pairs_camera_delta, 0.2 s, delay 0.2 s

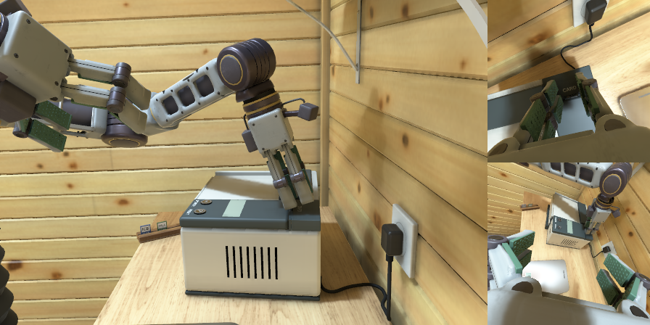R -164 -44 483, 45 40 80, 89 -15 -42, 112. L 91 50 717, 37 91 18, -14 25 -96, 34. Camera 414, -4 -97 -25

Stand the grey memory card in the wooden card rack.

R: position x=+0 y=+0 z=+0 | L: position x=+0 y=+3 z=+1 rotation rx=-0.1 ry=+0.1 rz=-0.1 grip=-34
